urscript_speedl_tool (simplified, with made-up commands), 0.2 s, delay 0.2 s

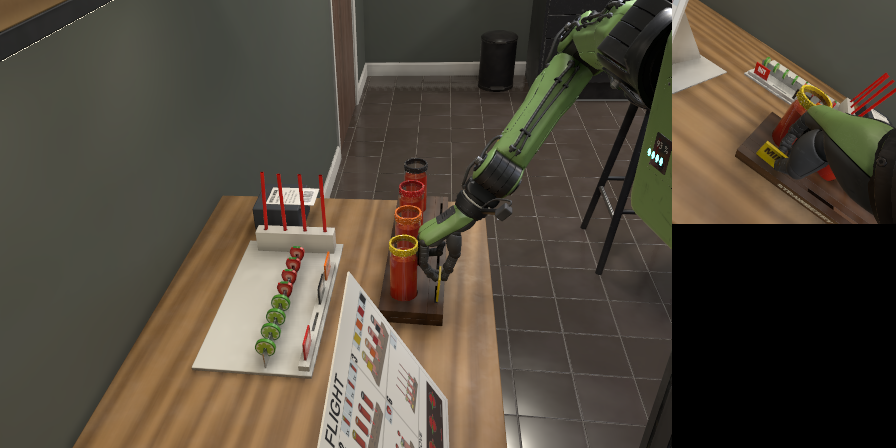R 156 733 928, 2 99 -12, -100 2 4, 0, tips 16 40 124, 21 55 122, 4 53 124, -10 40 66. Base. Camera 1644, -3 55 84, 100 6 0

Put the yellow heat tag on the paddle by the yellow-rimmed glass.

speedl(in_tool([-0.011, 0.010, -0.001, -0.03, -0.01, 0.00]), a=5)
rq_move(255)
set_thumb([0.000, 0.000, 0.000])
set_index([0.000, 0.000, 0.000])
set_middle([0.000, 0.000, 0.000])
set_ring([0.000, 0.000, 0.000])
set_base([0.000, 0.000, 0.00])
